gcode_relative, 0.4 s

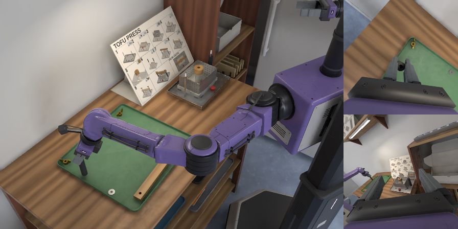R 404 -207 378, 60 80 -7, 78 -60 -18, 94. L 315 804 113, 27 37 -89, 81 -58 0, 21. Base. Camera -496 879 1055, 63 -34 -70, -47 -88 0

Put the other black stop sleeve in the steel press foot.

T2 G91 G1 X25.7 Y-67.6 Z37.1 A0.0 B-0.1 C-5.2 S0.0
